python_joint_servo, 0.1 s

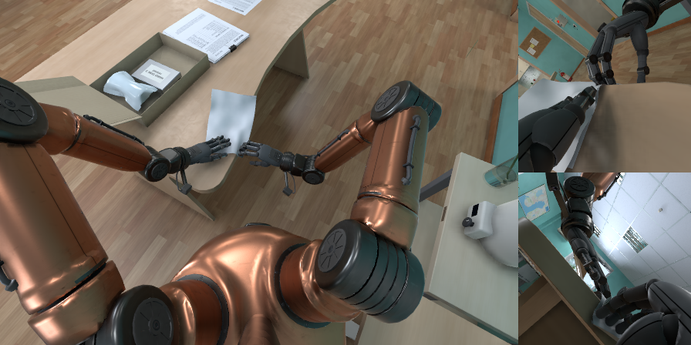R joints 40 71 8 111 -92 -67 -14, 424 -81 721, 45 68 -59, 32 49 81, 45, tips 12 11 104, 18 67 105, 4 70 105, -10 71 102. L joints 8 54 2 120 -60 -28 -10, 437 35 724, 11 -17 -98, -48 85 -20, 25, tips 46 -87 62, 22 -121 80, 6 -129 85, -14 -122 82. Torso joints 32. Camera 38 -17 1400, 43 -12 -90, -26 -97 0
right.servo_j([0.690, 1.246, 0.133, 1.940, -1.598, -1.171, -0.240])
right.gripper.move(0.045)
right.move_thumb(0.012, 0.011, 0.104)
right.move_index(0.018, 0.067, 0.105)
right.move_middle(0.004, 0.070, 0.105)
right.move_ring(-0.010, 0.071, 0.102)
left.servo_j([0.133, 0.936, 0.029, 2.093, -1.048, -0.486, -0.178])
left.gripper.move(0.025)
left.move_thumb(0.046, -0.087, 0.062)
left.move_index(0.022, -0.121, 0.080)
left.move_middle(0.006, -0.129, 0.085)
left.move_ring(-0.014, -0.122, 0.082)
torso.move(0.032)

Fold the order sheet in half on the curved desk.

right.servo_j([0.688, 1.279, 0.139, 1.904, -1.604, -1.180, -0.229])
right.gripper.move(0.043)
right.move_thumb(0.012, 0.012, 0.104)
right.move_index(0.018, 0.067, 0.106)
right.move_middle(0.003, 0.065, 0.105)
right.move_ring(-0.010, 0.065, 0.101)
left.servo_j([0.129, 0.939, 0.023, 2.086, -1.046, -0.459, -0.168])
left.gripper.move(0.010)
left.move_index(0.023, -0.120, 0.082)
left.move_middle(0.003, -0.117, 0.096)
left.move_ring(-0.015, -0.121, 0.081)
